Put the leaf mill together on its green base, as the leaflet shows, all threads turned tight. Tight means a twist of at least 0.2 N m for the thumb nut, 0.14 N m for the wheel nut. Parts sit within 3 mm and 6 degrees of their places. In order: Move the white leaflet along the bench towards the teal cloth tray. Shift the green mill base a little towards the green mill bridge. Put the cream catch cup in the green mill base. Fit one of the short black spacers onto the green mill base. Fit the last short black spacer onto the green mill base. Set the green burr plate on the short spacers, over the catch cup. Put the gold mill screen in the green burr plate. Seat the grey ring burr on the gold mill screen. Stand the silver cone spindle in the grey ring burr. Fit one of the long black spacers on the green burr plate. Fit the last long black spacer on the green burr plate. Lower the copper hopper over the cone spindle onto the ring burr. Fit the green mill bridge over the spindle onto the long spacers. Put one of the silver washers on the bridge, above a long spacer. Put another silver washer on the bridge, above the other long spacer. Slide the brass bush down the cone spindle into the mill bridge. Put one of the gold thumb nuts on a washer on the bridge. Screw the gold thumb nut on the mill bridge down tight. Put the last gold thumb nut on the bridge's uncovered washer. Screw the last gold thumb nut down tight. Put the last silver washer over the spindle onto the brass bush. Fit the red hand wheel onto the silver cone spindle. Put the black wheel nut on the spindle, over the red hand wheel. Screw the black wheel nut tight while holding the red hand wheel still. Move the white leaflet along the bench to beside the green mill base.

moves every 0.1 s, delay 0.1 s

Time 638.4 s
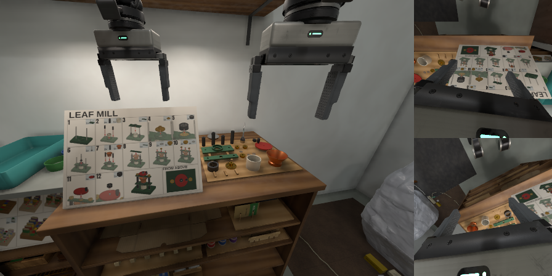C524 R535516312500600500400500505110e583477261 L461513336500600500400500504110e427480276 E502524

hold
R500498500 L500498500
R500493500e500494500 L500494500e500494500
R500487500e500486500 L500488500e499486500
R500482500e500481500 L500482500e499481500
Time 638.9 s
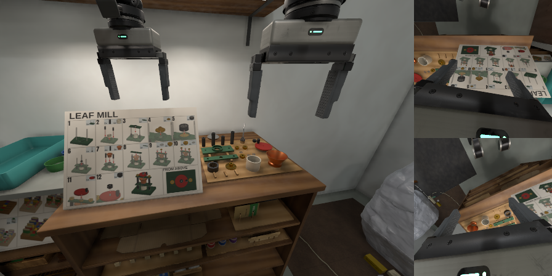C524 R535516312500600500400500505110e583478261 L461512336500600500400500504110e427481276 E502524

R500478500e499479500 L500477500e501480500
R500474500e498479500 L500474500e503479501
R500476500e499480500 L500476500e502479500
R500480500e500480500 L500480500e500480500
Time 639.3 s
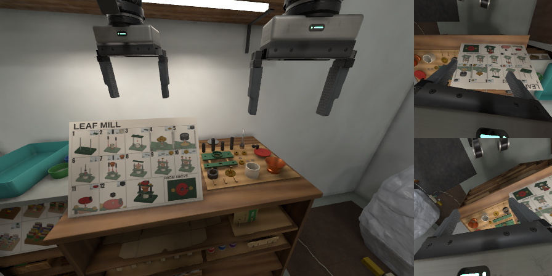C524 R535514312500600500400500504110e583478261 L461511336500600500400500504110e428481276 E502524

R500481500e500480500 L500481500e500480500
R500480500e500480500 L500480500e500480500
R500479500e500480500 L500479500e500480500
R500480500e500480500 L500480500e500480500
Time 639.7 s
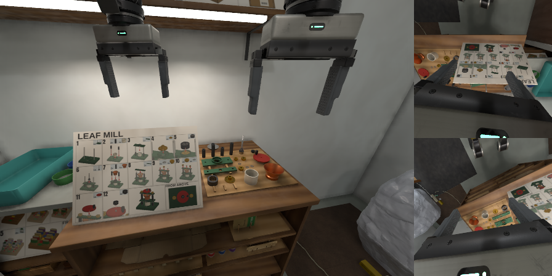C524 R535514312500600500400500504110e583478261 L461511336500600500400500504110e428481276 E502524

R500481500e500480500 L500481500e500480500
R500481500e500480500 L500481500e499480500
R500480500e501480500 L500480500e499480500
R500480500e500480500 L500480500e500480500
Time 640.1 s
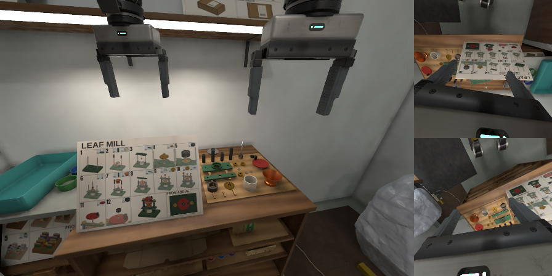C524 R535515312500600500400500504110e583478261 L461511336500600500400500504110e428481276 E502524

R500481500e500480500 L500481500e500480500
R500482500e501480500 L500482500e499480500
R500485500e502480500 L500485500e497480499
R500491500e502486500 L500491500e497485499
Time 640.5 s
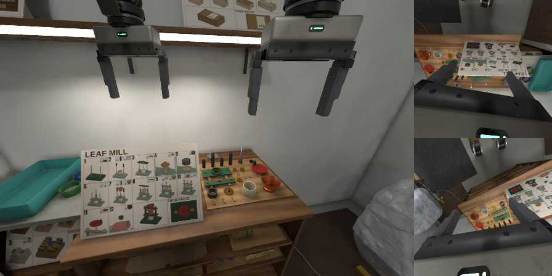C524 R535515312500600500400500504110e583478261 L461512336500600500400500504110e428481276 E502524

hold
hold
L500499500
hold
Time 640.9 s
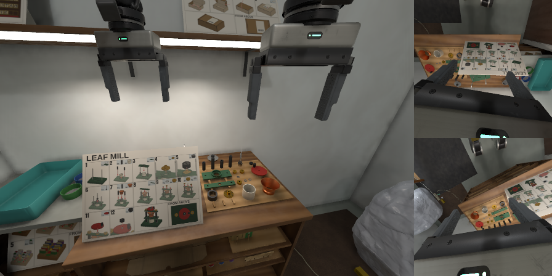C524 R535517312500600500400500505110e584477261 L461513336500600500400500504110e427480276 E502524

hold
B502500499
B511500495
B526500489
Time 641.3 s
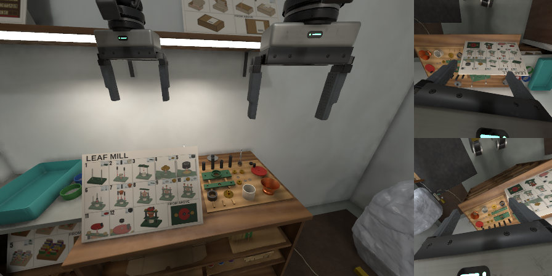C524 R535516312500600500400500504110e583477261 L461513336500600500400500504110e427480276 E502524

B541499482
B551499478
L501501502 B554499477
B550499478
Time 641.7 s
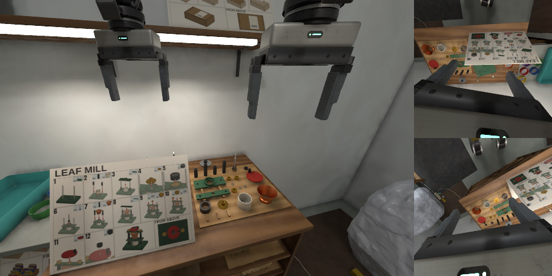C524 R535517312500600500400500505110e583477258 L461513336500600500400500504110e426480272 E502524

B541499482
B527500488
hold
hold
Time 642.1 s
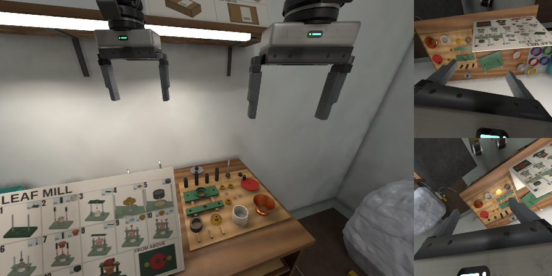C524 R535517312500600500400500504110e583477260 L461513336500600500400500504110e427480275 E502524

hold
hold
hold
hold
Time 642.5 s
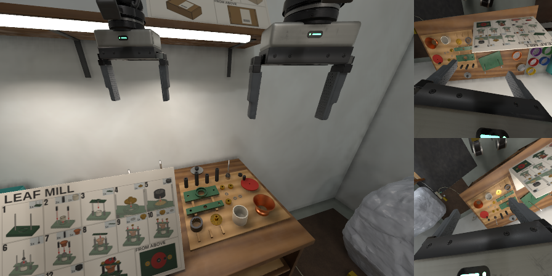C524 R535517312500600500400500504110e583477261 L461513336500600500400500504110e427480276 E502524

hold
hold
hold
L497506500500497501460e494503501
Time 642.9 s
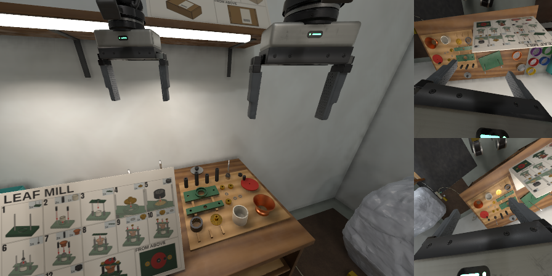C524 R535516312500600500400500504110e583477261 L461513336500600500400500504110e427480276 E502524

L493512499500492501460e488505502
L488519500500488502460e485505499
L485524500500485502470e482507500
L484527499500483502500e480509501
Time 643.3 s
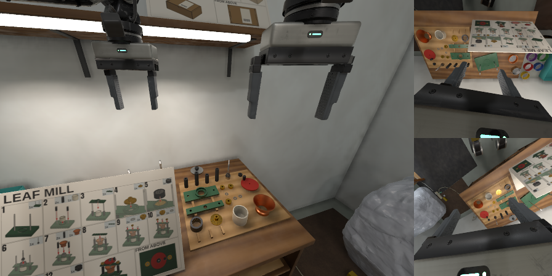C524 R535516312500600500400500504110e583477261 L457519336498600500400498490055e423481276 E502524

L484527499499483503500
L484527498499483503500
L485527498499483503500e484511502
L484527499499483503500e483515505
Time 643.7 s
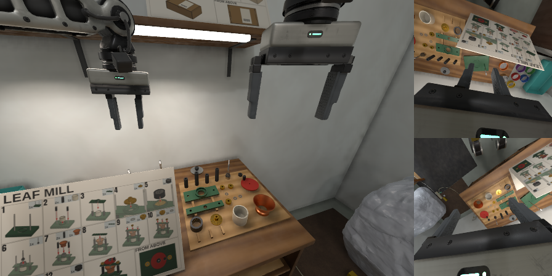C524 R535516312500600500400500504110e583477261 L450531335494600498407493465040e415485276 E502524

L484527499499483502500e483516505
L485526499499483502500
L485525498498483502500e488513504
L486523498497483502500e488514505
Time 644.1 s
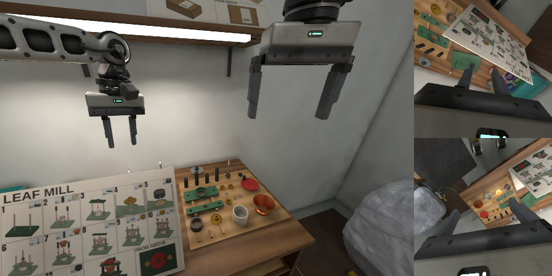C524 R535516312500600500400500504110e584477261 L443543335491599494419489442040e408491278 E502524

L486520498496484502500e491512504
L486517498496484501500
L487514498495484501500
L487511498494484500500
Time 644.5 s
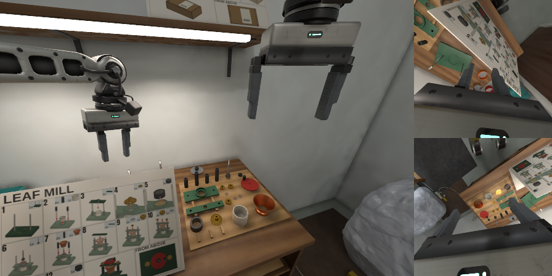C524 R535517312500600500400500505110e583477261 L437552334492599486437484424040e404496280 E502524

L488509498494484500500e493513504
L489506497494485499500
L489504498493485499500
L489503498493485498500
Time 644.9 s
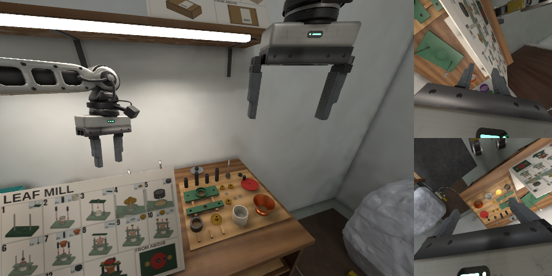C524 R535516312500600500400500505110e584477261 L432555333497597475456476413040e402501281 E502524

L490503498493486497500
L489502498494486497500
L490502499494485497500
L490503499494485496500
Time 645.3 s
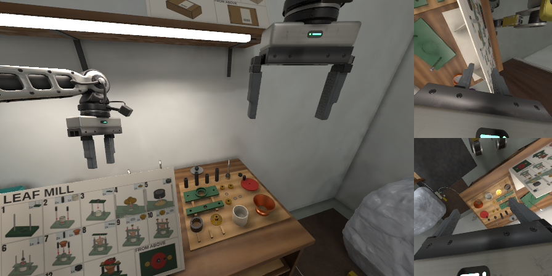C524 R535516312500600500400500504110e583477261 L427556332508594466476469408040e400504282 E502524

L490503499494486496500
L490502499494486496500
L490502499494485495500
L491502499495486495500
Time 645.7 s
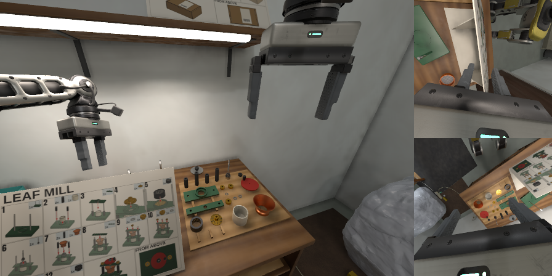C524 R535516312500600500400500504110e583477261 L423557332522589460494461408040e398508282 E502524

L490503499496486495500
L491503500496486494500
L490502500496486494500
L490502501496486494500
